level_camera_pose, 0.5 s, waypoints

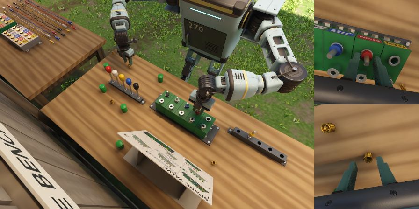R -228 851 871, 1 100 0, 80 0 -60, 40. L 190 780 438, 0 100 0, 80 0 -60, 28. Base. Camera 904, -3 85 52, 100 3 0
R443713468501600500580500440040 L547695359500600500580500440028 B500500500

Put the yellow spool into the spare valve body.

R443713468501600501580500440040 L556678355
